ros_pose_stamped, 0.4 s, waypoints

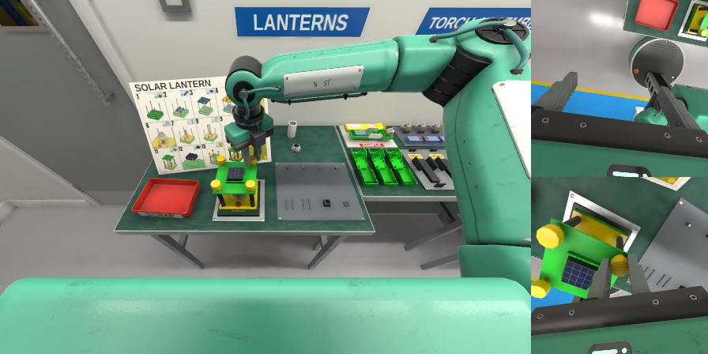R 478 40 150, 0 0 -100, 59 -81 0, 23. L 307 467 565, 0 0 -100, 0 -100 0, 110. Base. Head 0 52. Camera 129 2 513, 62 0 -79, 0 -100 0
right_pose: {position: {x: 0.4783, y: 0.0398, z: 0.1499}, orientation: {x: -0.950, y: -0.311, z: 0.000, w: 0.002}}
right_gripper: {position: 0.0231}
left_pose: {position: {x: 0.3067, y: 0.4671, z: 0.5654}, orientation: {x: 1.000, y: 0.000, z: -0.001, w: 0.001}}
left_gripper: {position: 0.1100}
base: {forward: 0.0000, left: 0.0000, turn_left: 0.000}
head: {pan: 0.001, tilt: 0.906}

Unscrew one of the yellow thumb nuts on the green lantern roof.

right_pose: {position: {x: 0.4773, y: 0.0397, z: 0.1501}, orientation: {x: -0.995, y: -0.099, z: 0.000, w: 0.002}}
right_gripper: {position: 0.0381}
left_pose: {position: {x: 0.3068, y: 0.4671, z: 0.5653}, orientation: {x: 1.000, y: 0.000, z: 0.000, w: 0.000}}
base: {forward: 0.0000, left: 0.0001, turn_left: 0.000}
